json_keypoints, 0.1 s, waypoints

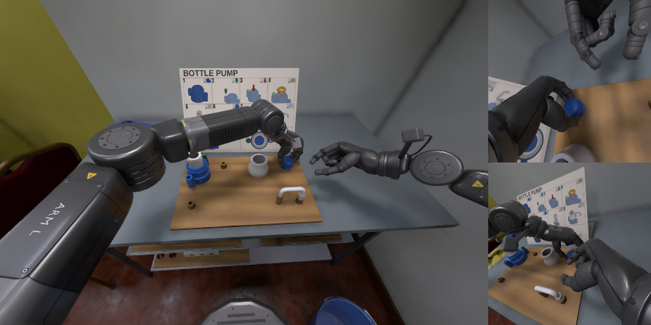R 467 -227 115, 0 82 -57, 100 1 0, 13, tips 15 27 124, 15 67 126, 7 44 74, -10 40 66, -21 39 60. L 567 -181 40, 0 -1 -100, -47 88 0, 34, tips 15 -20 124, 24 -70 125, 6 -70 125, -10 -40 65, -21 -39 59. Base. Head -3 37. Camera 151 -7 461, 70 -4 -72, -5 -100 0
{"right": {"points": [467.5, -325.1, 183.1, 450.6, -226.7, 114.5, 483.4, -226.6, 114.5], "thumb": [15.2, 27.4, 124.1], "index": [15.2, 66.6, 125.5], "middle": [6.6, 43.8, 74.3], "ring": [-9.8, 39.9, 66.4], "little": [-21.5, 39.5, 59.6]}, "left": {"points": [567.3, -179.8, 159.6, 554.0, -156.8, 39.5, 579.5, -204.5, 39.8], "thumb": [15.0, -20.5, 124.0], "index": [23.6, -69.7, 125.1], "middle": [6.1, -69.5, 125.0], "ring": [-9.9, -40.2, 65.5], "little": [-21.4, -39.1, 59.3]}, "base": [0.0, 0.0, 0.000], "head": [-0.047, 0.652]}

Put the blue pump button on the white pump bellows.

{"right": {"points": [467.2, -325.3, 183.3, 450.5, -227.0, 114.4, 483.8, -227.0, 114.4], "thumb": [15.0, 27.0, 124.1], "index": [15.2, 66.7, 125.0], "middle": [6.6, 44.0, 74.4], "ring": [-9.9, 40.1, 65.8], "little": [-21.2, 39.5, 59.1]}, "left": {"points": [567.5, -178.6, 175.1, 557.8, -162.2, 55.0, 576.2, -196.7, 55.2], "thumb": [15.8, -33.3, 122.3], "index": [22.6, -63.6, 124.2], "middle": [6.3, -63.9, 123.3], "ring": [-9.9, -40.5, 61.2], "little": [-20.0, -39.6, 55.3]}, "base": [0.0, 0.4, 0.000], "head": [-0.049, 0.651]}
